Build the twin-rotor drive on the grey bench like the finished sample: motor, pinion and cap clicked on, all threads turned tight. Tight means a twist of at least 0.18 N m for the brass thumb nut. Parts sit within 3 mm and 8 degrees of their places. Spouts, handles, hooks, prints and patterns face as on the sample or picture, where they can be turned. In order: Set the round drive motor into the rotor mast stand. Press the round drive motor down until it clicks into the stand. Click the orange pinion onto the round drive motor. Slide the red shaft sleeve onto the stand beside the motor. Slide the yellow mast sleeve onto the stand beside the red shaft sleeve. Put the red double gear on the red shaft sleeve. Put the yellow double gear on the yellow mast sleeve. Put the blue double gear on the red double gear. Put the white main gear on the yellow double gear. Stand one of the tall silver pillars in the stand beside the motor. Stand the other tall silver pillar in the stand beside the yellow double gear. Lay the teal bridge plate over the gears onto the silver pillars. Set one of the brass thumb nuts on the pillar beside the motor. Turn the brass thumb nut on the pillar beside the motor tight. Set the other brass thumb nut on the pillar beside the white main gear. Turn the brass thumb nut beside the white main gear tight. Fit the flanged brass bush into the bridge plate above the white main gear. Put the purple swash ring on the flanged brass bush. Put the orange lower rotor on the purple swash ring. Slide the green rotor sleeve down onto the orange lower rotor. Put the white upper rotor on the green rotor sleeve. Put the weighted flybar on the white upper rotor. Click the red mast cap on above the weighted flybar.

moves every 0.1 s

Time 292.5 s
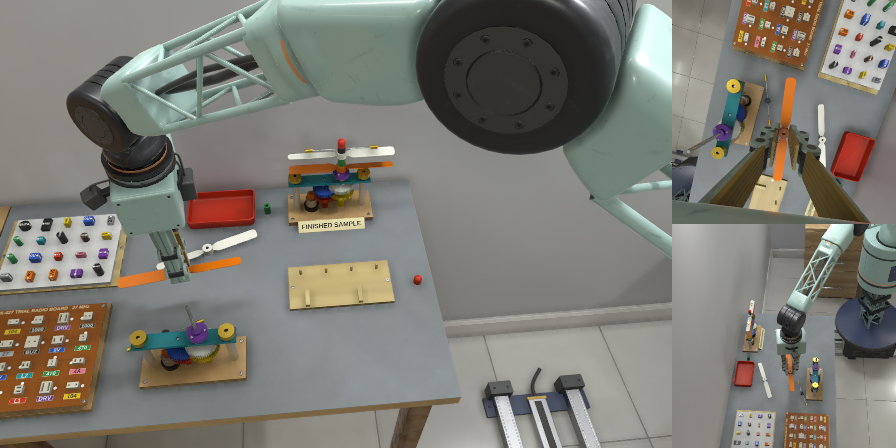C551 R432682375498600501476498597018e529545329

R514460465498505498500
R514460464498505498500
R514462465498506498500
R513468467499505498500
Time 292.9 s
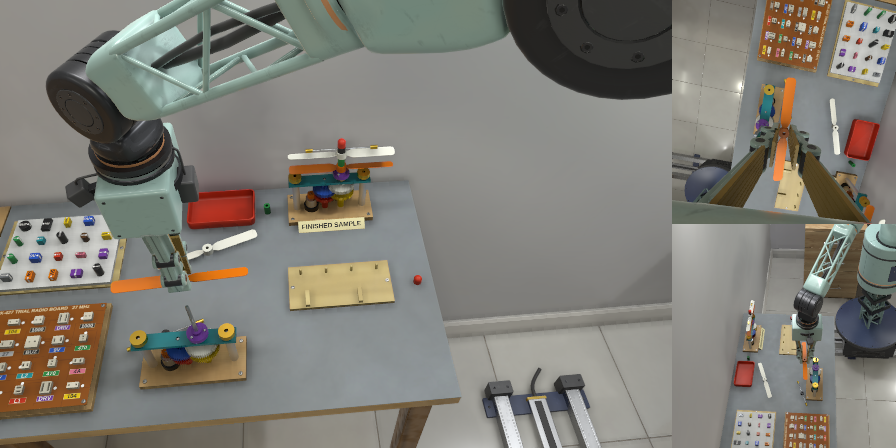C551 R439664360498600501485499599018e537526318

R511478471499504498500
R508492478
R505504485498502498500
R502513492
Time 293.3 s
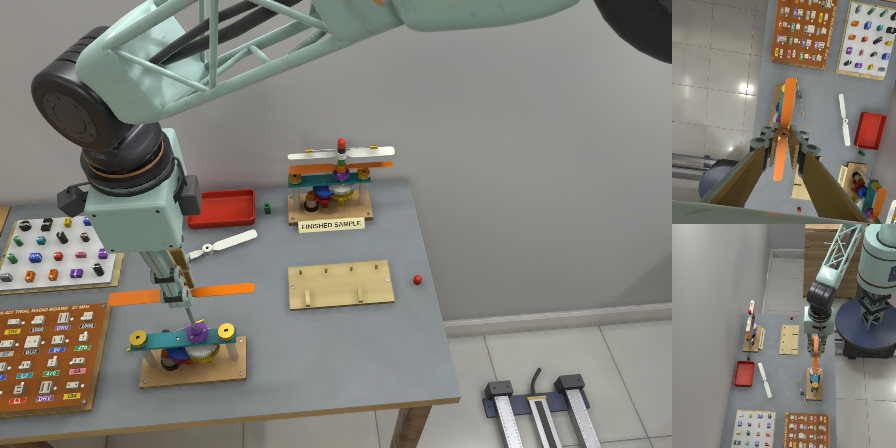C551 R443659350499600501489499599018e540518312

R501515497
R500511500
R500506500
R500502500
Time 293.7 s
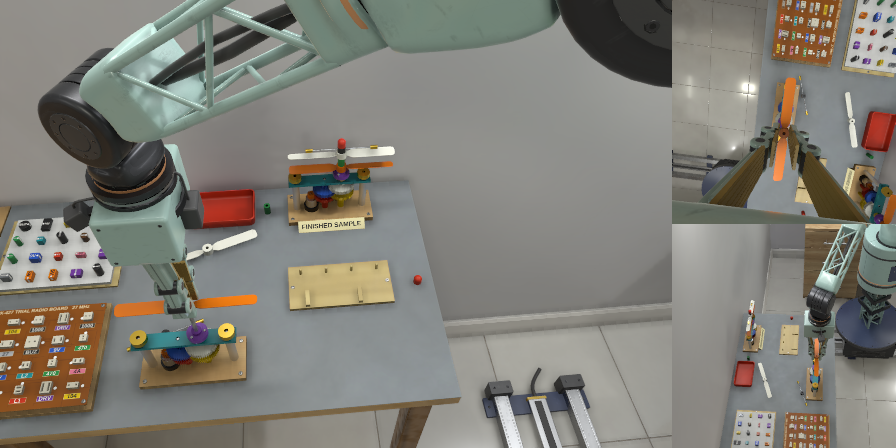C551 R443664349501600500490501599018e538521313

hold
hold
R500505500
R500511500
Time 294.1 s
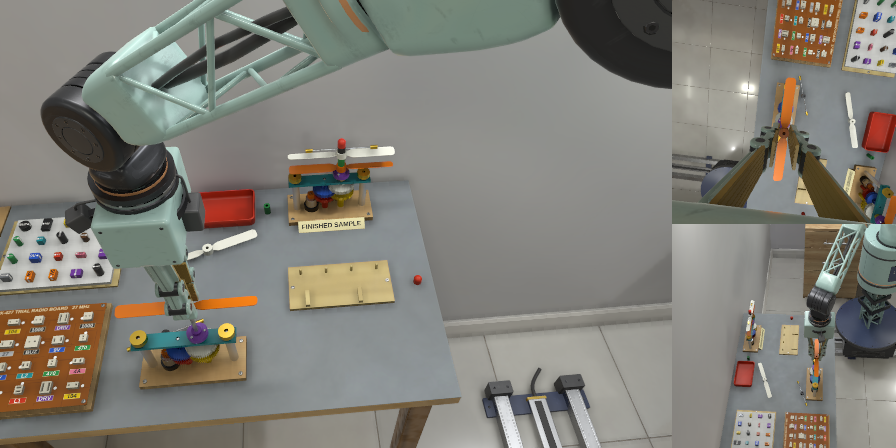C551 R443666349500600500490500599018e538521313

R500519500
R500523500
R500525500
R500523500
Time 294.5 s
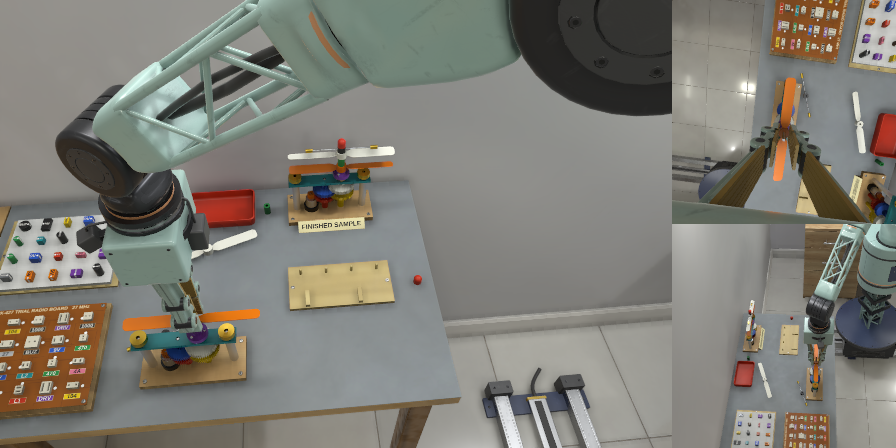C551 R443676349501600500490501599018e535526314

R500518500
R500513500
R500509500
R500505500501500501514
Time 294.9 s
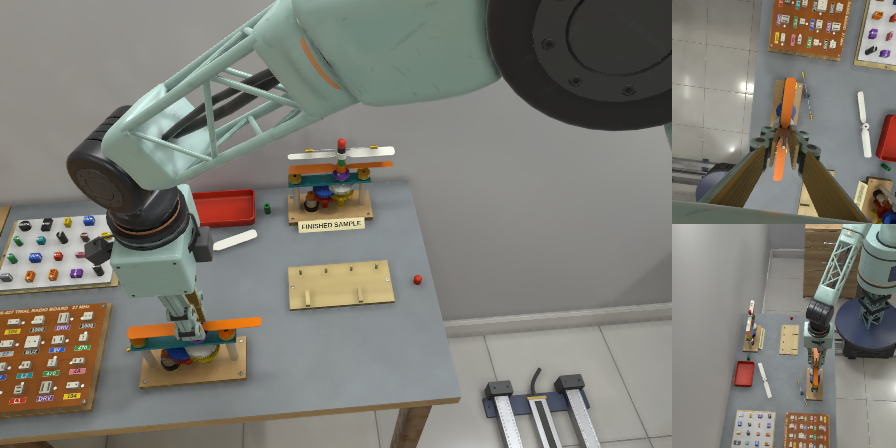C551 R443681349500600500490500599018e533529315

R500502500
R500501500500500500500
hold
hold
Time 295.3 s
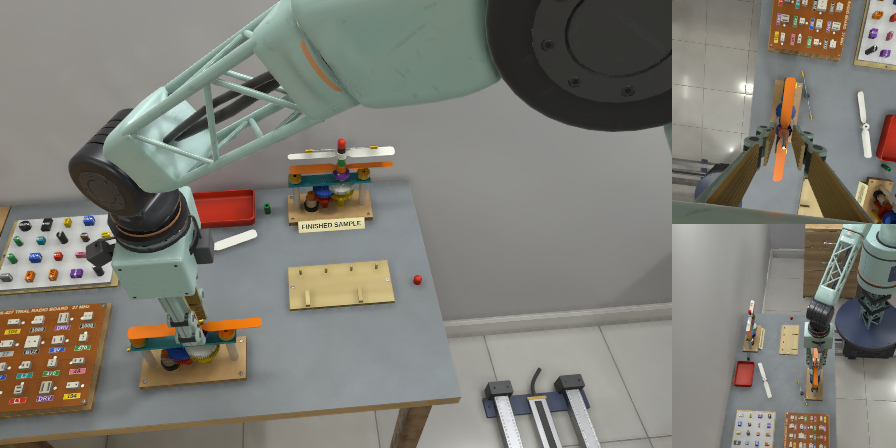C551 R443682349500600500490500599032e533529315

hold
hold
R500493500
R501486500
R506479500
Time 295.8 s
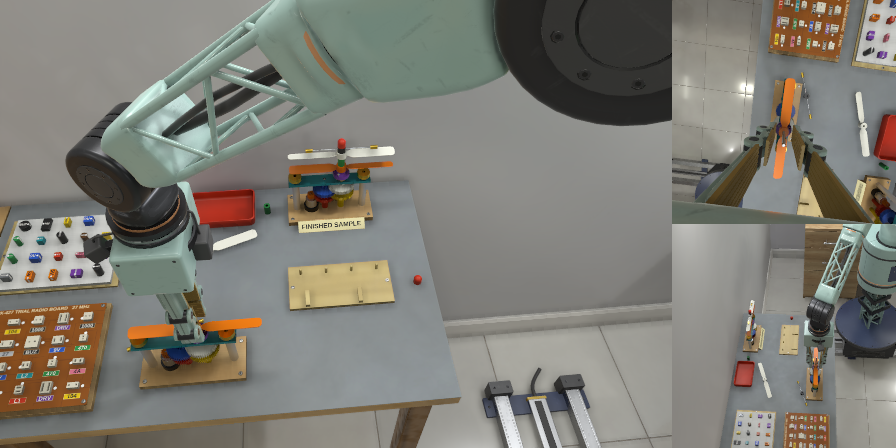C551 R443678349500600500490500599032e534527315

R511479501
R517484503
R521494508
R520504519
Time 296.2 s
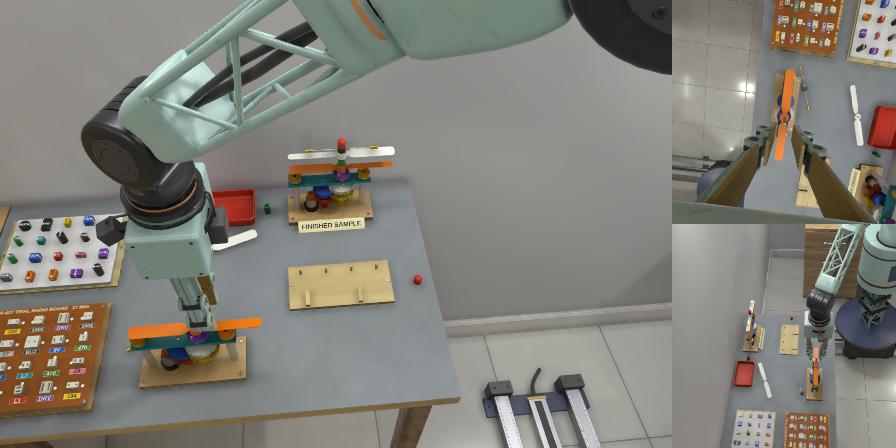C551 R450672351499600500490500599032e540520315

R516508532
R512513543501500499500
R509515549501500499496
R507515552501500500500
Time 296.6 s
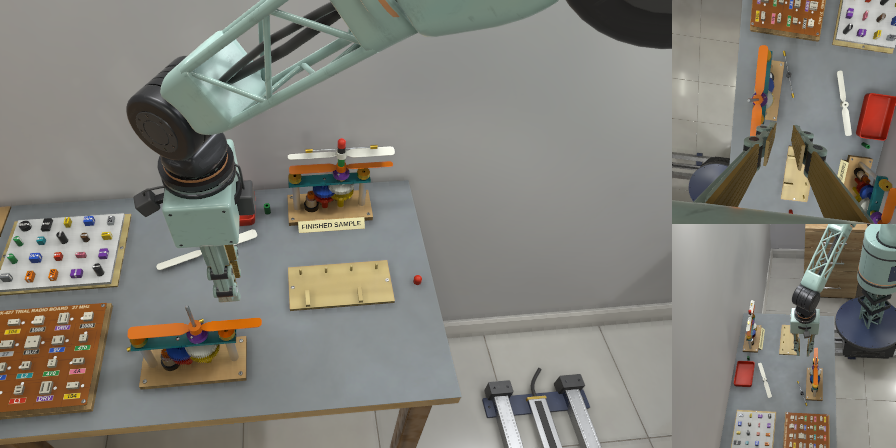C551 R455677368500600501489499599032e541524325

R505515554502500500500
R504515553
R504515553503500501500
R504515554
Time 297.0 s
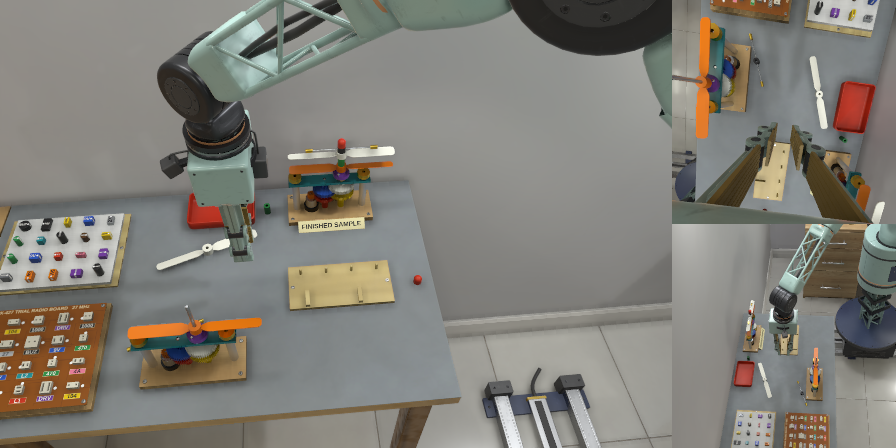C551 R457684392500600501489499599028e541534339

R504515553503500501500
R504516553
R504516553503500501500
R504517552504500501500
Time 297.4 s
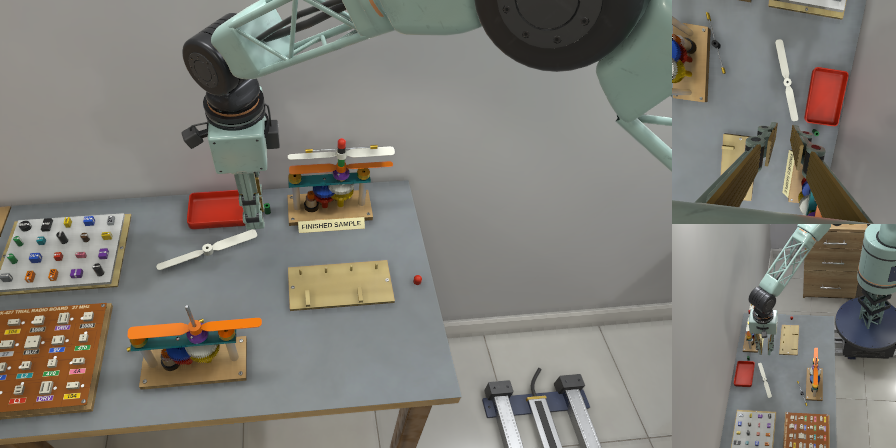C551 R459690415500600503489497599028e542547352

R504518550
R503518541503500501500
R502517530
R500513517
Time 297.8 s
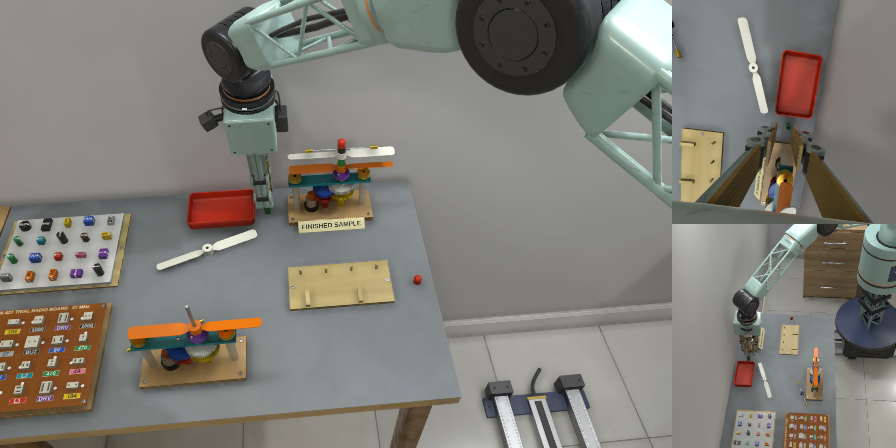C551 R460698433500600504489496599028e543561363

R500509507
R499504501
hold
hold
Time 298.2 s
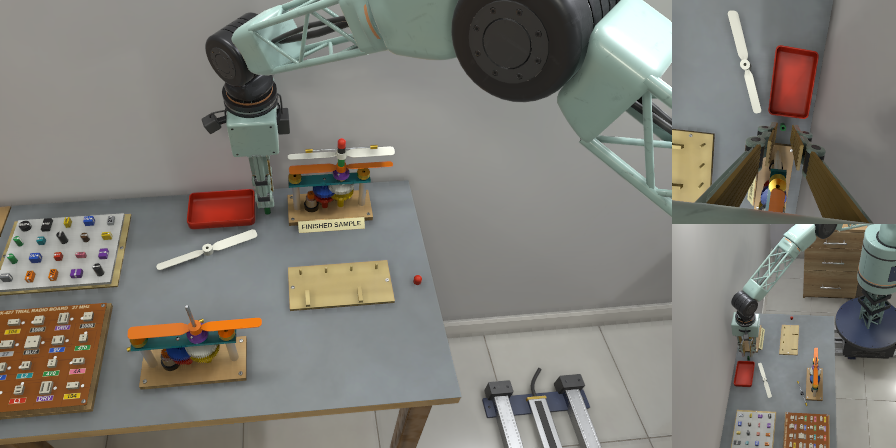C551 R460700435499600506489494599028e542563363

hold
R500507500
R500515500
R500520500
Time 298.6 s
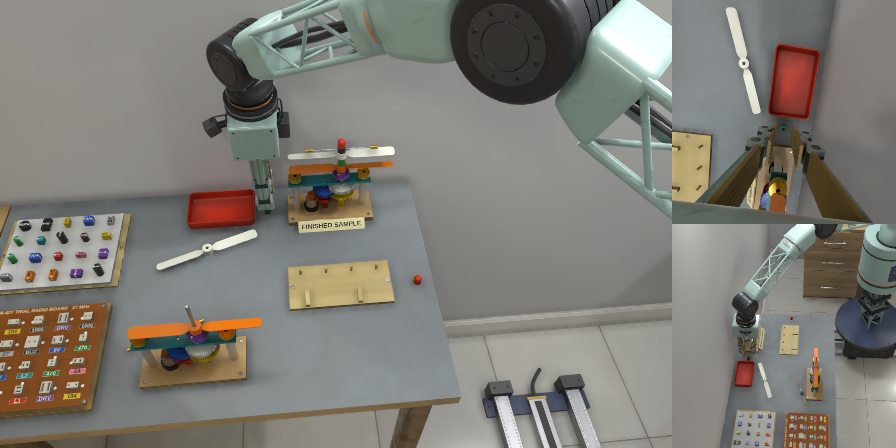C551 R460703435500600506489494599028e542564364

R500518500
R500513500
R500507500
R500502500
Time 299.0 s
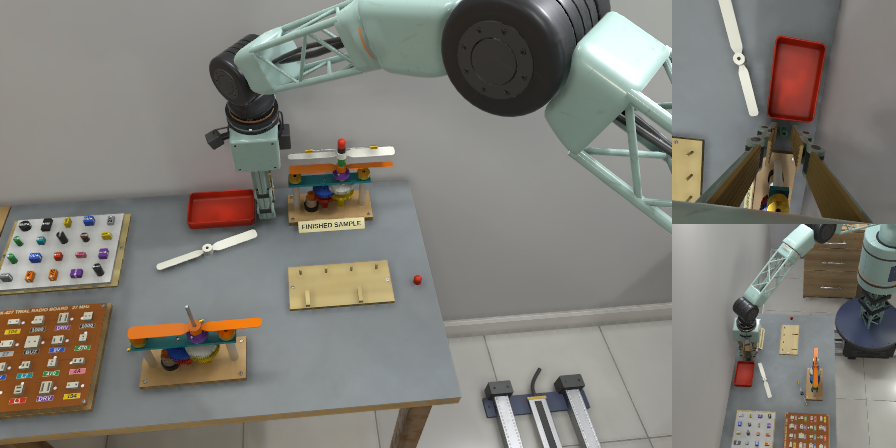C551 R460709435500600506489494599028e541568364

hold
hold
R500500500500500500472
hold
hold
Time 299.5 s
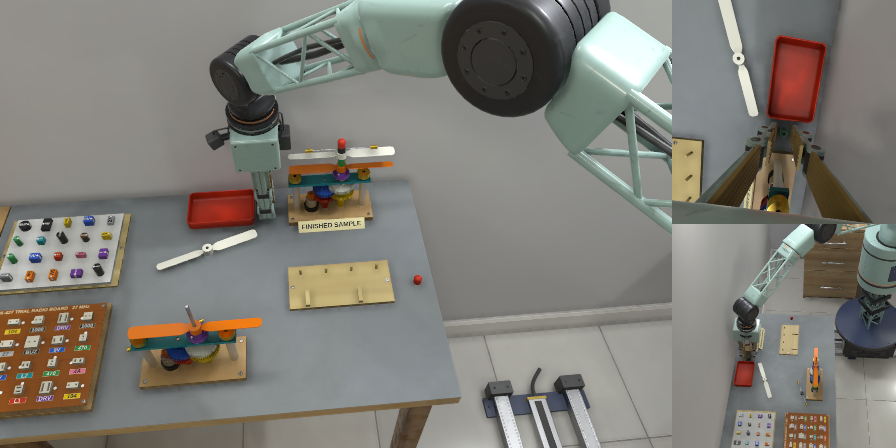C551 R460709435499600506489494599025e541568364

hold
R500500499
hold
hold
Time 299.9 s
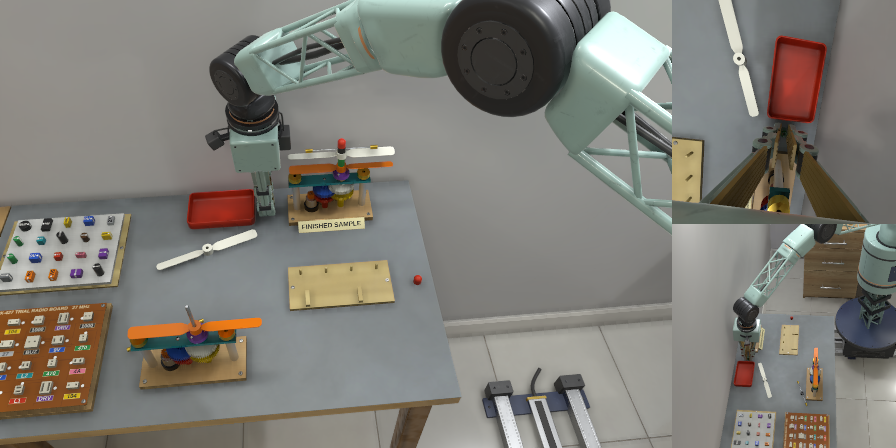C551 R460709434499600506489494599012e541568364

hold
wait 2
R500494500
R500486498
R498475491
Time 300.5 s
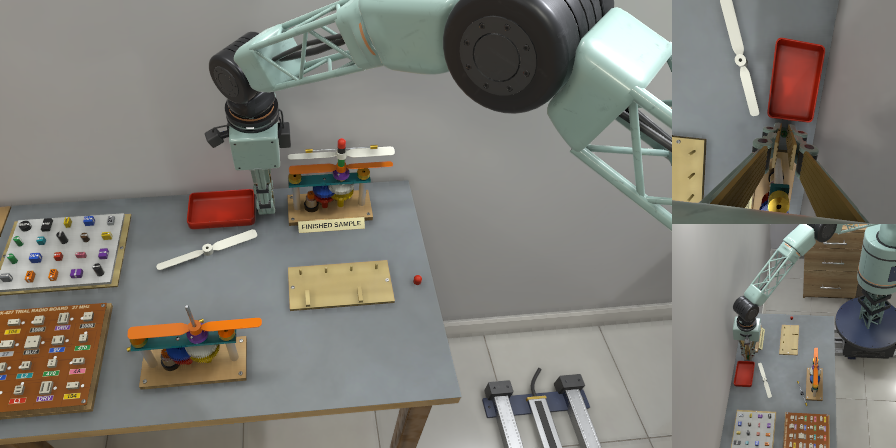C551 R460707434499600506489494599012e541566364

R496469481
R493467469499500499500
R491468460
R490471455498500498500
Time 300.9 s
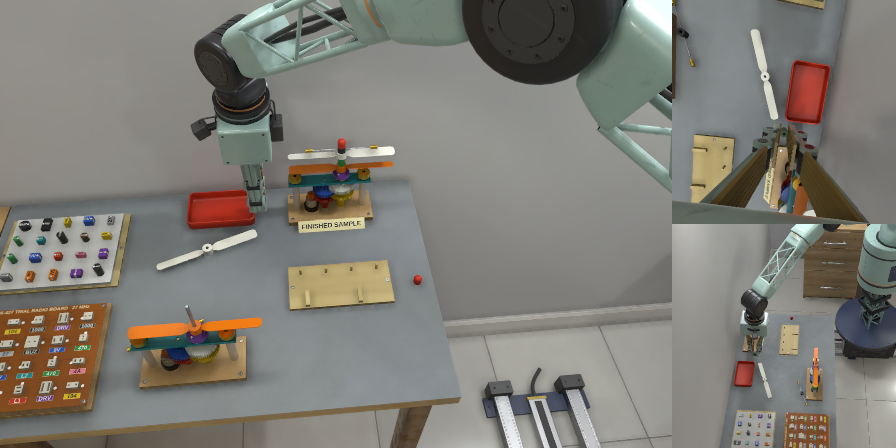C551 R457693422498600506489494599012e542551355

R490472454
R490473454497500499500
R490473453
R490473453497500499500
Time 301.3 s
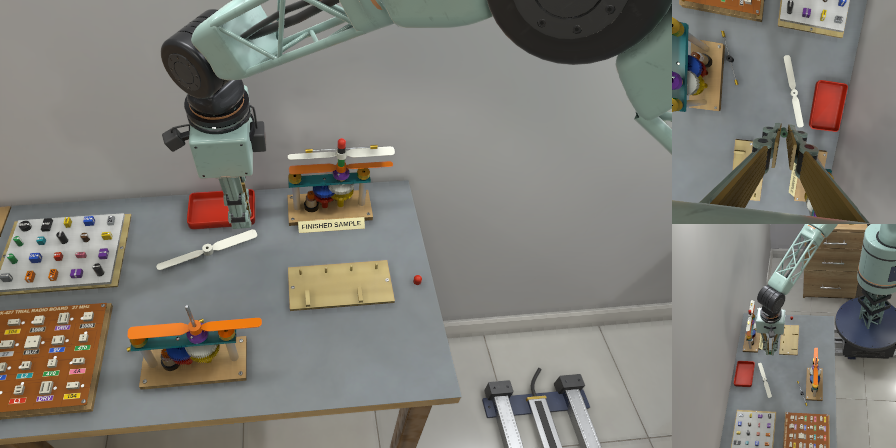C551 R454681402499600505489495599012e541538342

R489474453497500499500
R490474454
R489473453497500499500
R489474453
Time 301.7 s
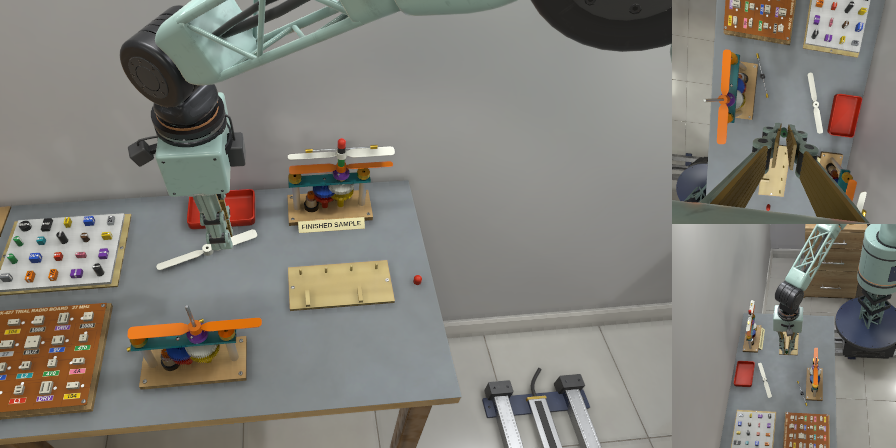C551 R449669381499600504489496599012e541527330

R489474453
R490475453497500499500
R490476454
R490482459
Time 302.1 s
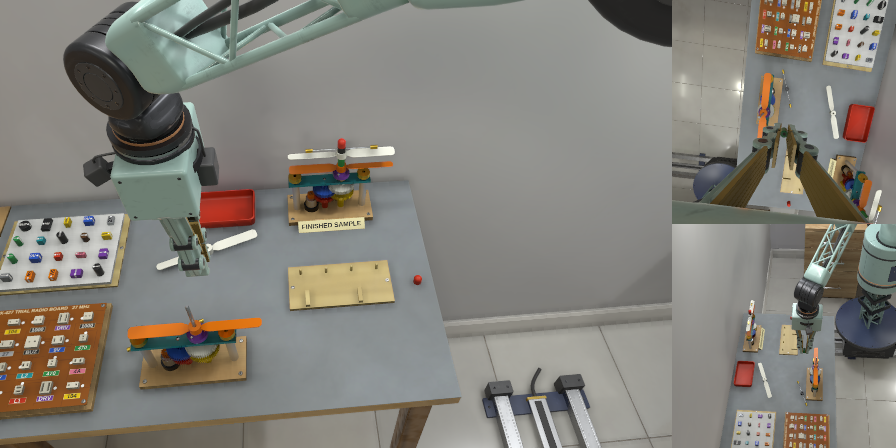C551 R445658361500600502489498599012e542519318

R492490466
R495503477
R497512485498500500500
R498517494
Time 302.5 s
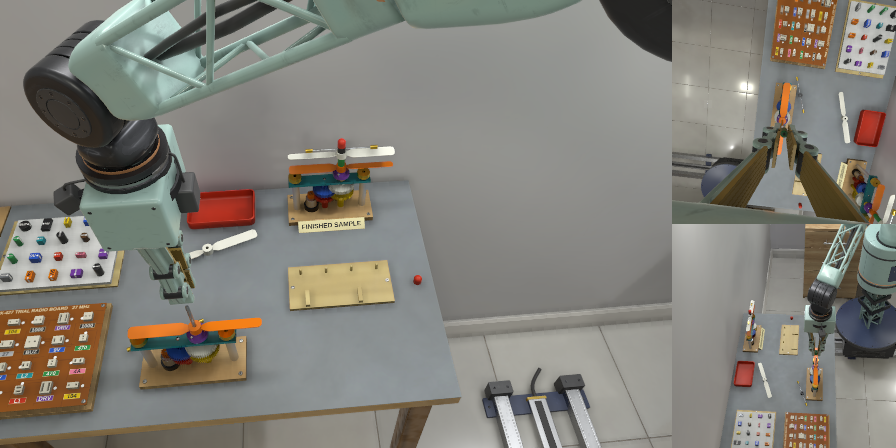C551 R443658349501600501489499599012e540518312

R500516499
R500511501
R500507500
hold
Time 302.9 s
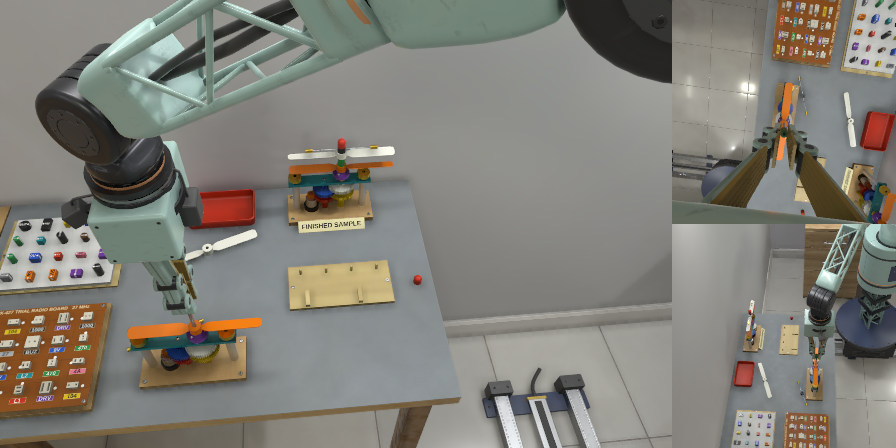C551 R443663349500600500489500599012e539520313

hold
hold
hold
R500506500
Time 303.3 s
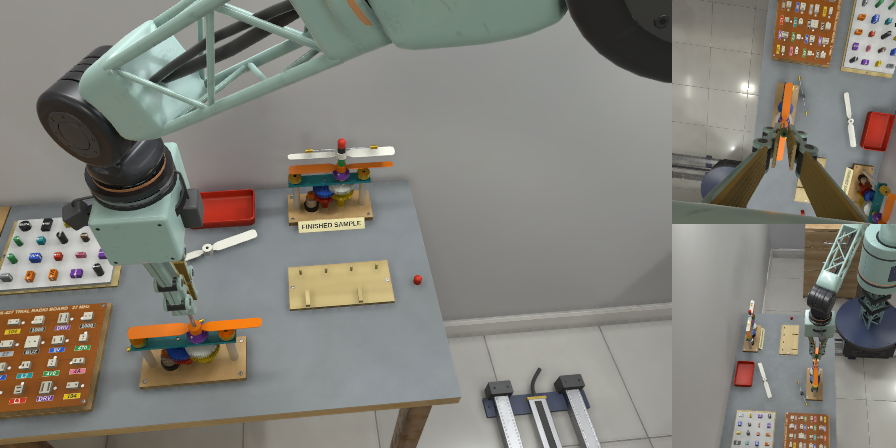C551 R443663349500600500489500599012e539520313

R500513500
R500521500
R500524500
R500523500
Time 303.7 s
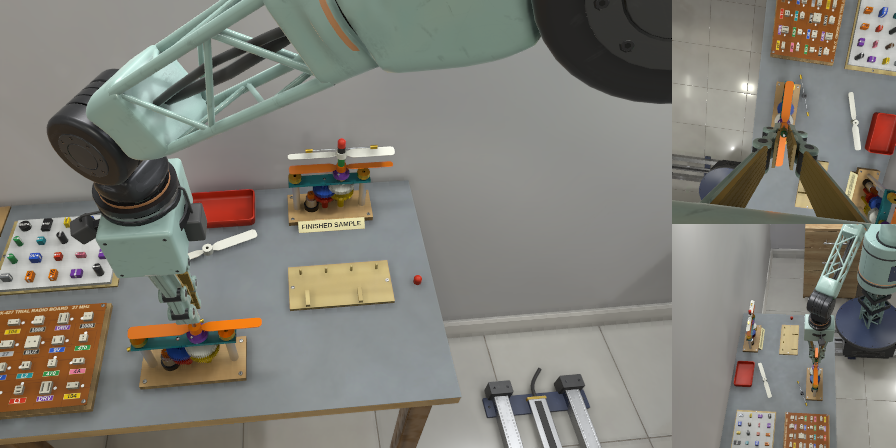C551 R443671349501600500489500599012e536524314

R500518500
R500510500
R500505500500500501514
R500502500
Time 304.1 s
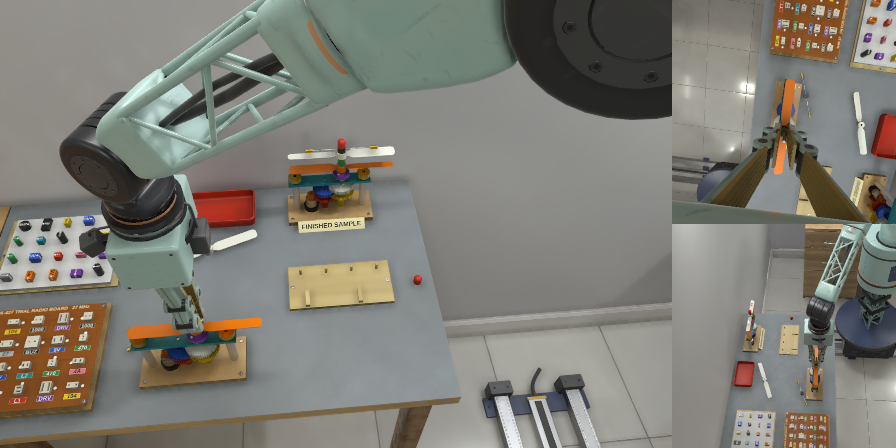C551 R443677349500600500489500599012e535527314

R500501500
hold
hold
hold
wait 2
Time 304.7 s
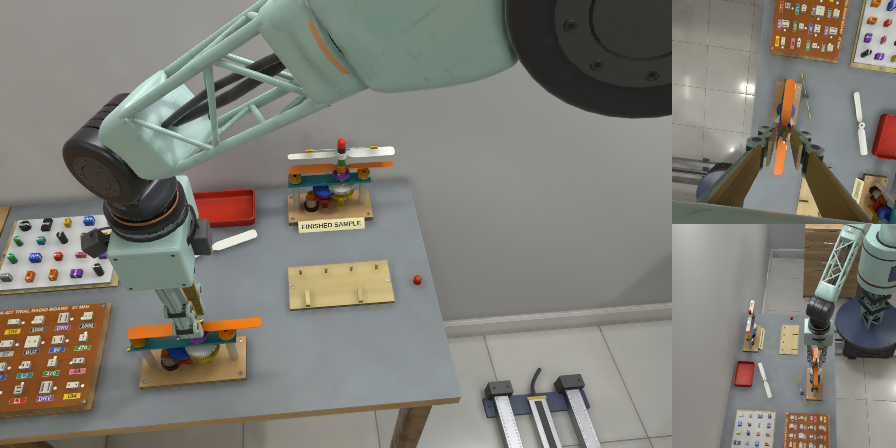C551 R443677349500600500489500599026e535527315

R500493500
R500485500
R500473500
R500465501
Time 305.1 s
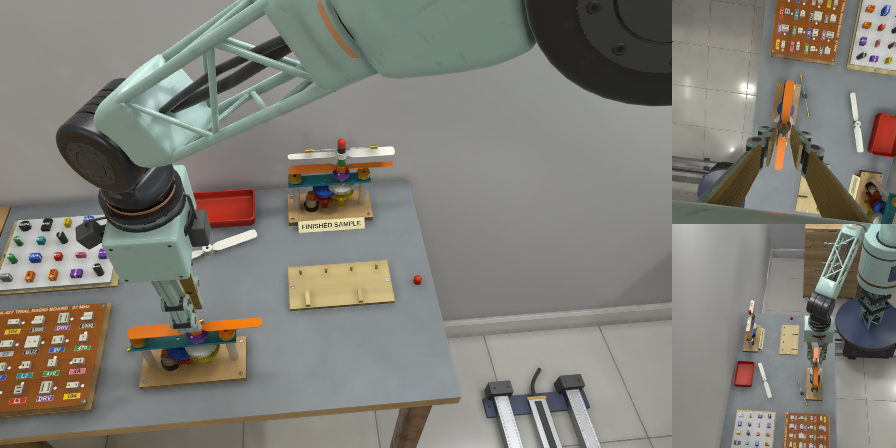C551 R443671349499600500489500599026e537523314

R500466503500499499500
R499474508500498499500
R497489517500497499500
R496501526500496499500
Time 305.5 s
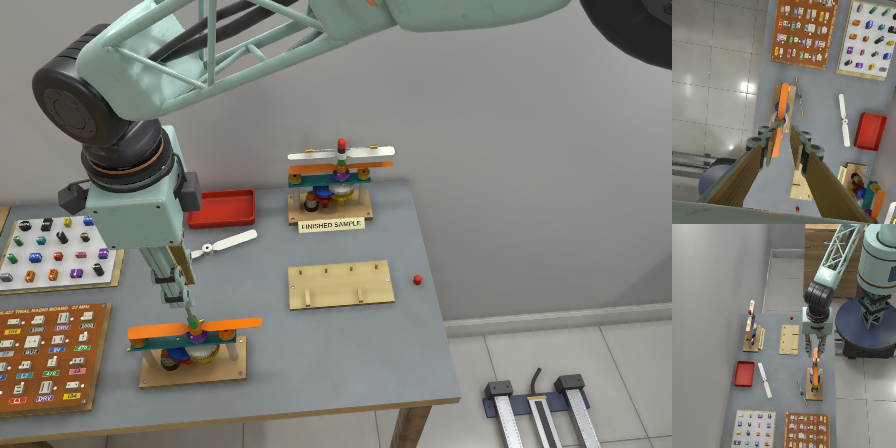C551 R442659353500600500487500599026e540520314

R494517535500495500500
R494526541500493500508
R494531545500493500500
R493534544500493501500
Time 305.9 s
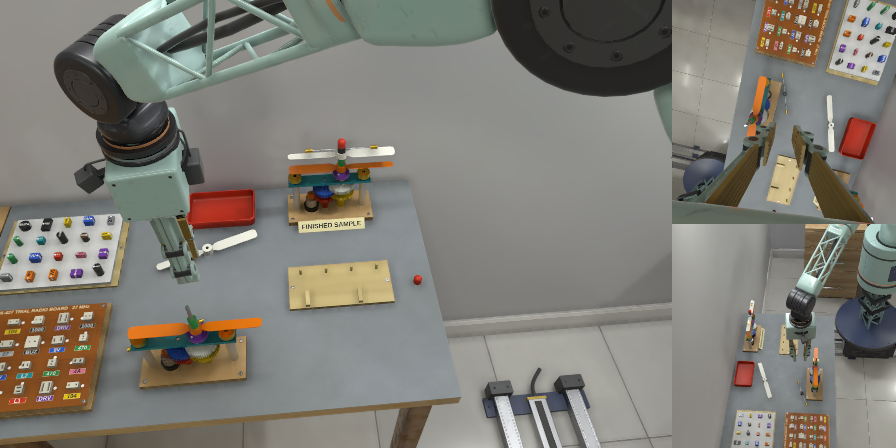C551 R439668370501600499477501597034e535533325

R493535543501493501500
R493534543501493501500
R493535543501493501500
R494535544502493502500
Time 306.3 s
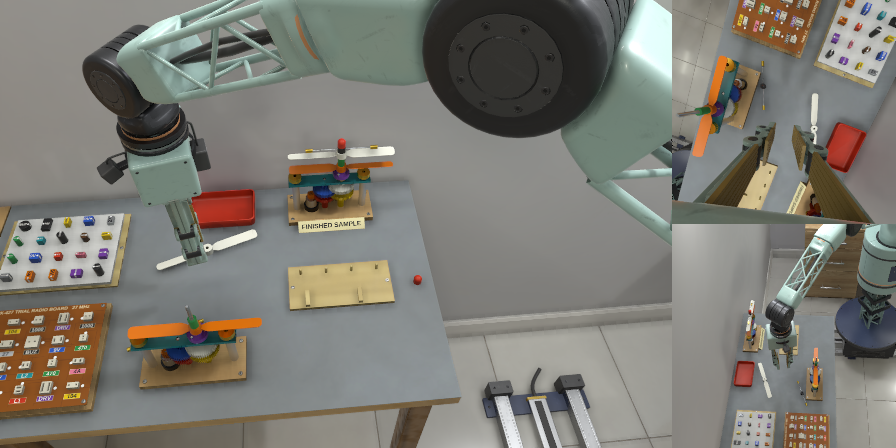C551 R436682388502600499467502594034e530552338

R494535542502493502500
R493535539502493502500
R494532532501494502500
R496527523501496501500
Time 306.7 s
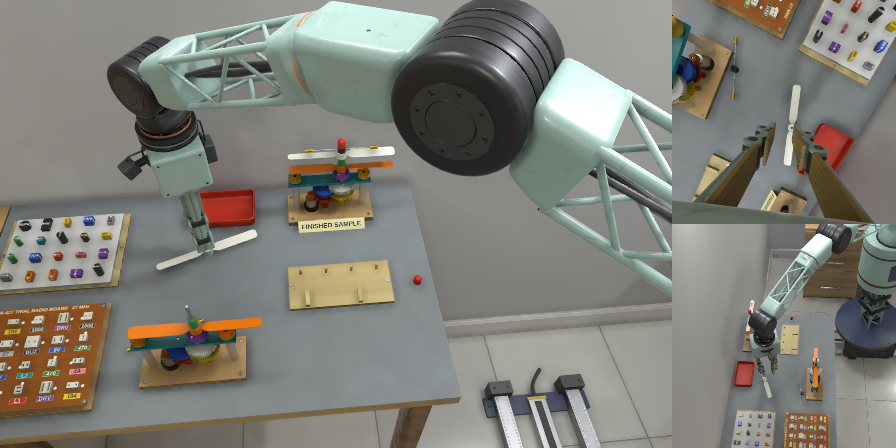C551 R433697405501600498457502590034e528573348

R498518513502498501500
R499512505
R500504501
R500502500
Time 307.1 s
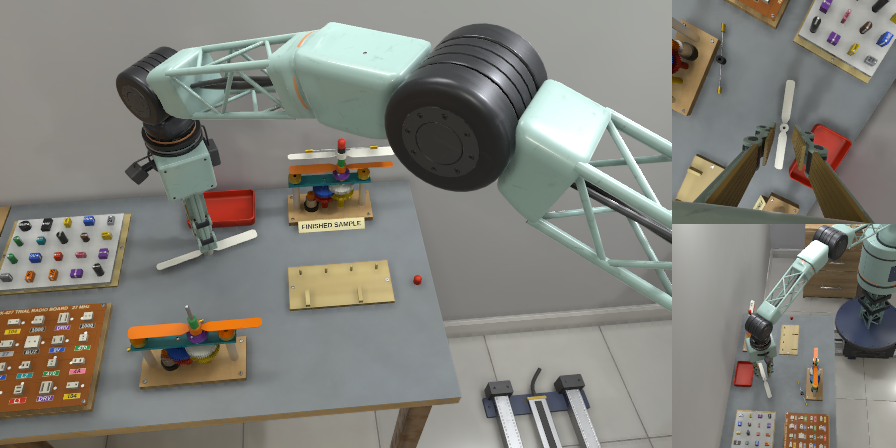C551 R433702408501600500456501590034e527578350

hold
hold
R499507500
R500514500
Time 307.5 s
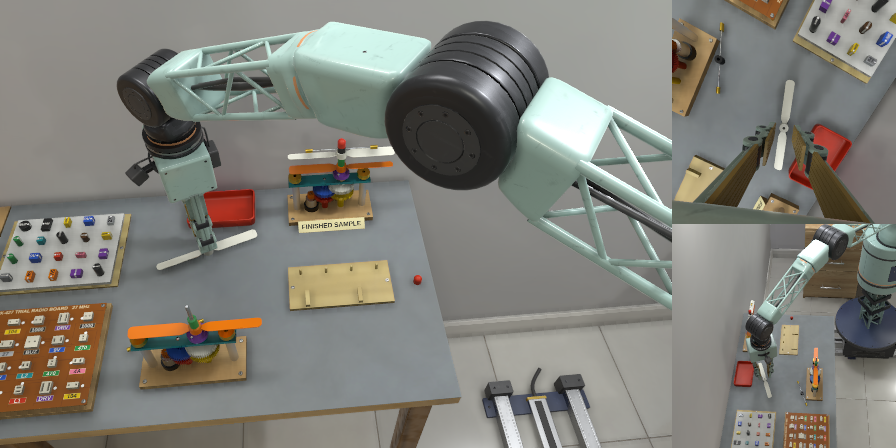C551 R433703408500600500456500590034e527578350

R500518500
R500516500
R499512500
R500507500
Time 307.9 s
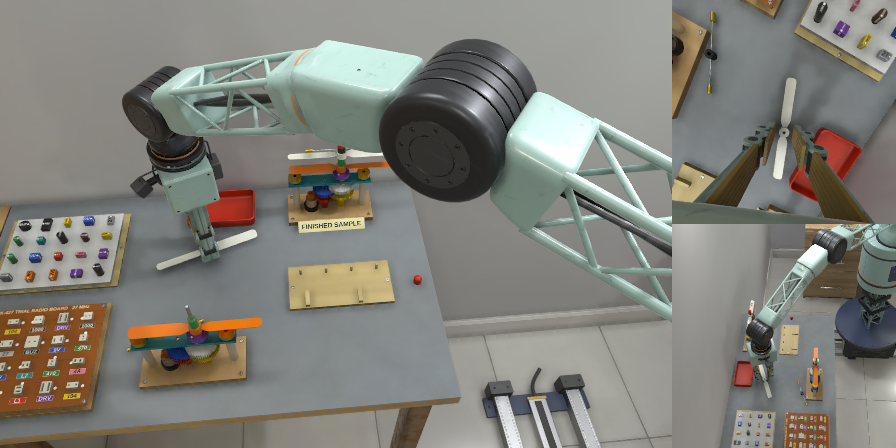C551 R433710408501600500456500590034e526583350

hold
hold
hold
R500500500500500500466
hold
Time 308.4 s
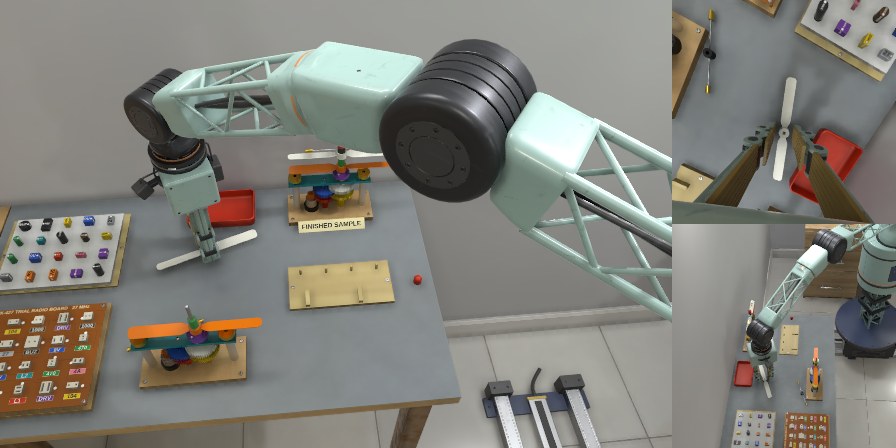C551 R433710408500600500456500590034e526583350

hold
hold
hold
hold
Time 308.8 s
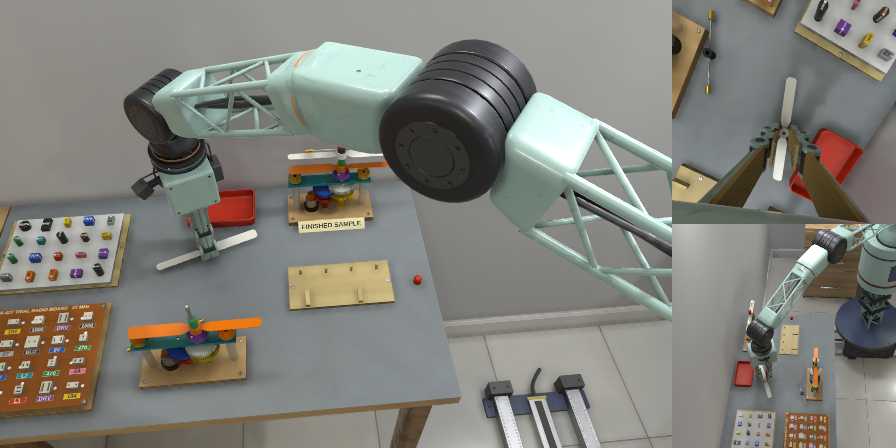C551 R433710408500600500456500590018e526583350

hold
hold
R500494500
R500486500
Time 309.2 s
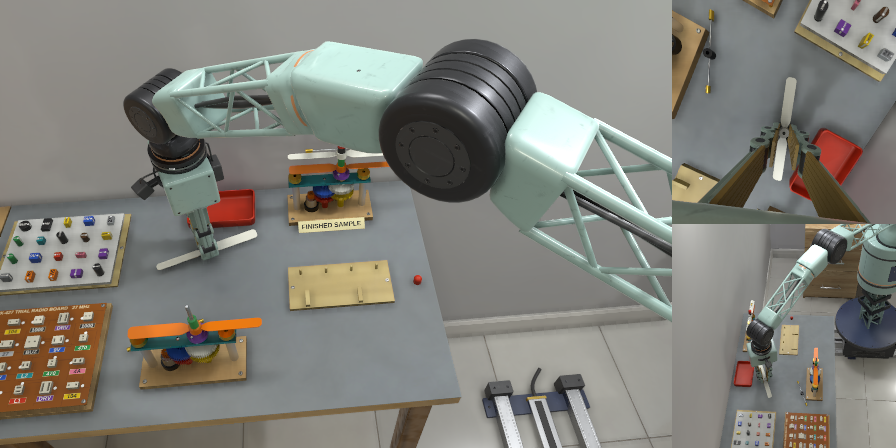C551 R433710408500600500456500590018e526582350

R501475495500501500500
R502468488500503500500
R504463477500505499500
R505462467499506499500
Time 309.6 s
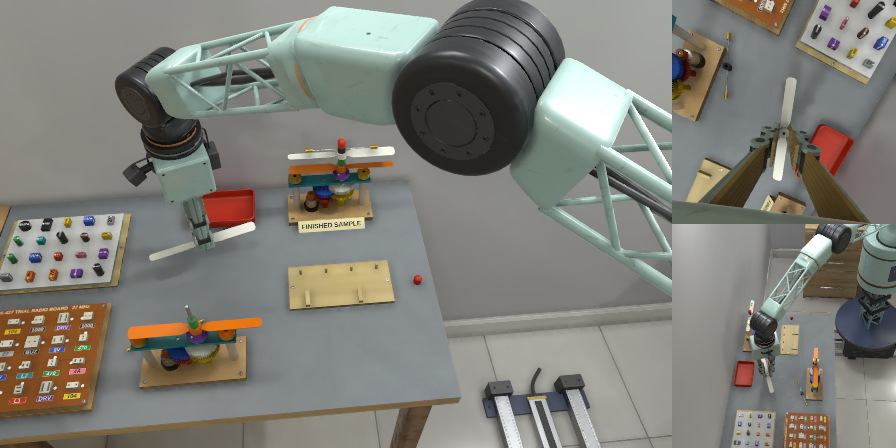C551 R434697403499600501460499592018e528568346

R506464461499507499500
R506465459499507498500
R506467458499507498500
R506468457499507498500
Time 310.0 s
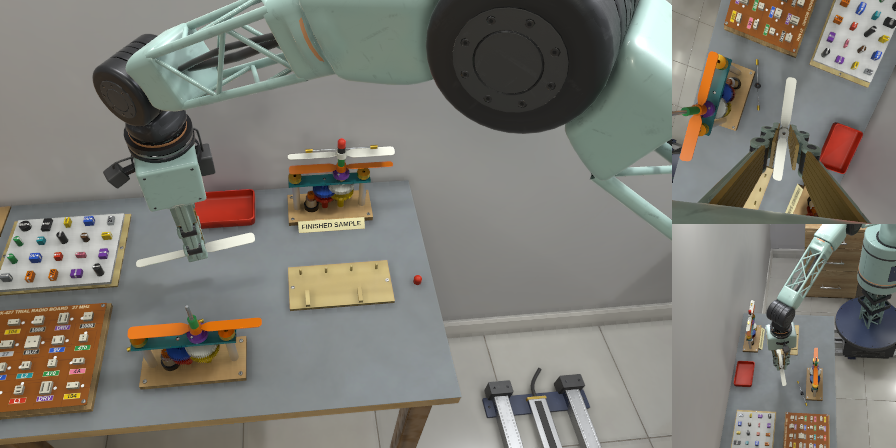C551 R437682385499600501470498595018e532546335

R507468457498507499500
R507467458498507499500
R506468458498507498500
R506470458498507498500
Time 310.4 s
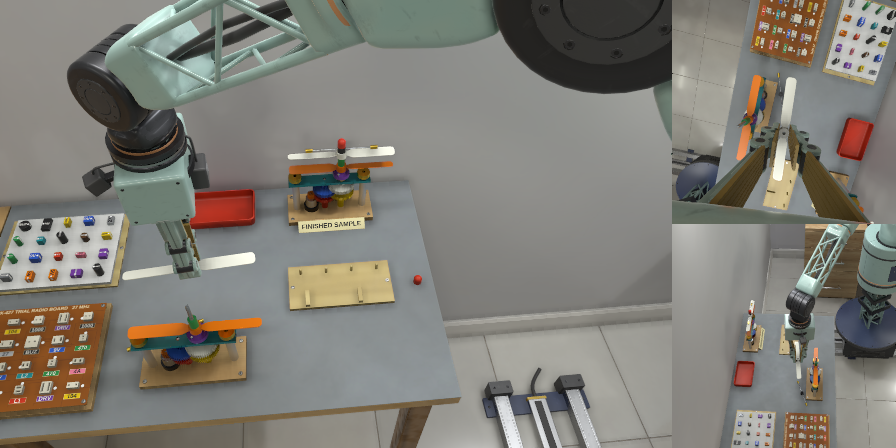C551 R440667367499600501480499598018e537529323

R506474460499506498500
R505480465499505499500
R503492473499504499500
R502503481
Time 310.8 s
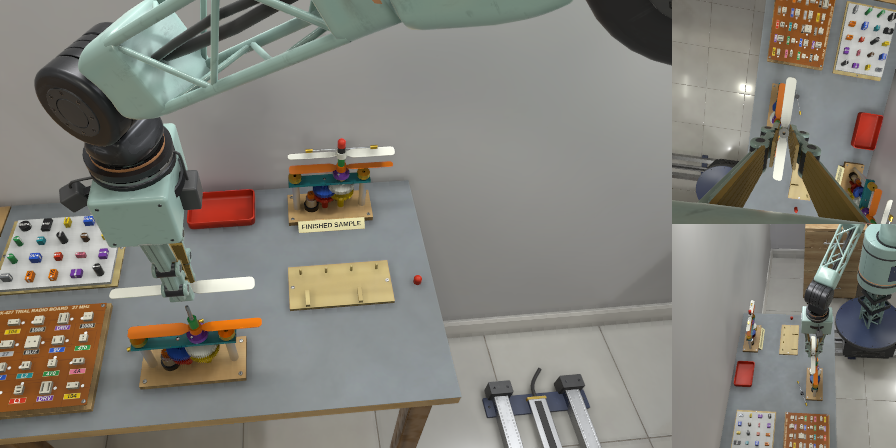C551 R442659352499600502488498599018e540519313

R501511490498501499500
R500513497
R500511500
R500507500
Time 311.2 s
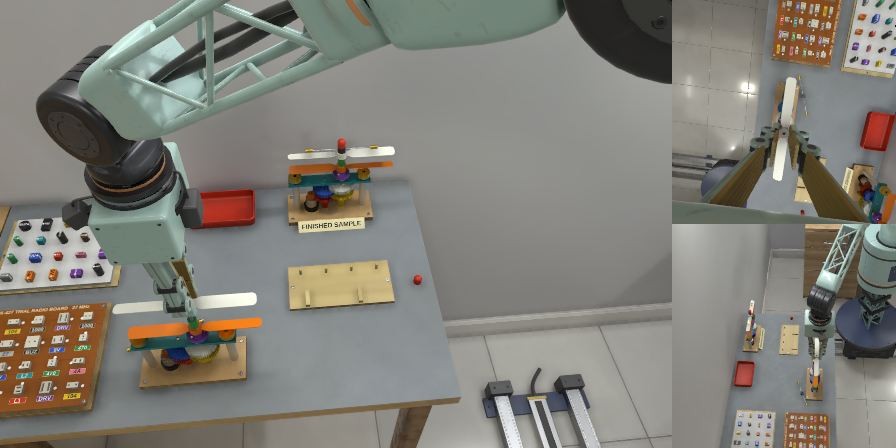C551 R443664349500600500489500599018e538521313

hold
hold
R500506500
R500514500
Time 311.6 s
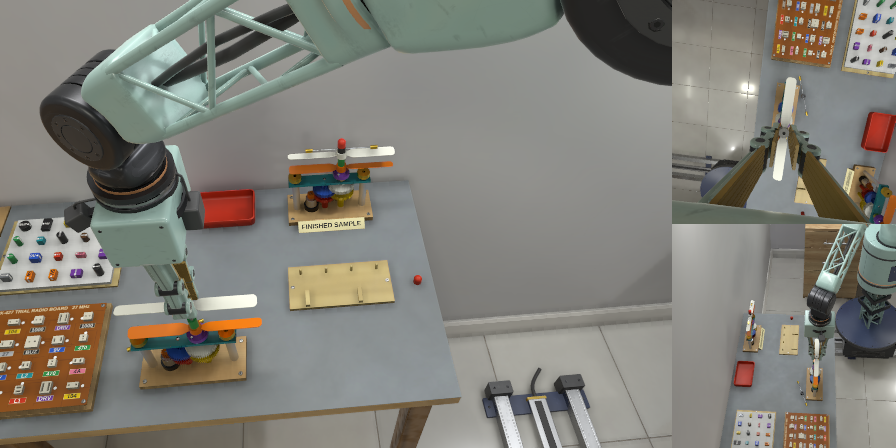C551 R443665349500600500489500599018e538521313

R500518500
R500516500
R500511500
R500507500500500500514
